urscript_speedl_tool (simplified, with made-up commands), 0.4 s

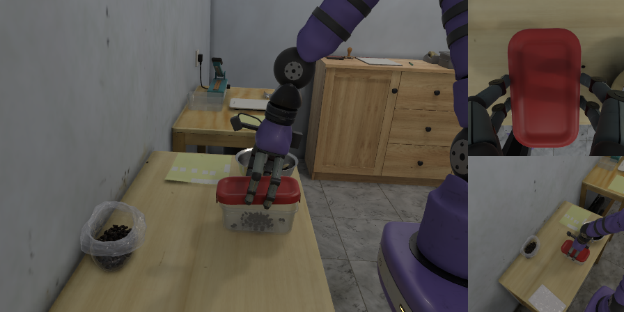R 66 362 733, -20 98 1, 4 0 100, 91, tips 19 -55 147, 18 52 147, -18 52 147, -18 -55 146. Camera 451, 2 37 93, 100 -4 0

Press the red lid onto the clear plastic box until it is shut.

speedl(in_tool([-0.015, -0.001, 0.008, 0.00, 0.00, 0.00]), a=5)
rq_move(101)
set_thumb([0.000, 0.000, 0.000])
set_index([0.000, 0.000, 0.000])
set_middle([0.000, 0.000, 0.000])
set_ring([0.000, 0.000, 0.000])
